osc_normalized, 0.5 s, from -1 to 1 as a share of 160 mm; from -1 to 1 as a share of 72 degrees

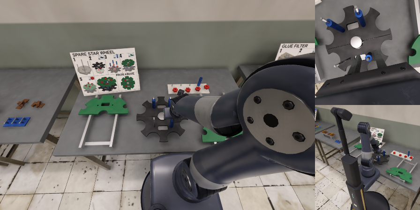R 344 52 160, 34 1 -94, 3 -100 0, 40. Base. Head -3 54. Camera 13 150 734, 58 -3 -81, -5 -100 0

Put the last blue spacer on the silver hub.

[0.416, -0.301, 0.306, 0.001, -0.003, -0.007, 0.16, 0.000, 0.000, 0.000, 0.000, 0.000]
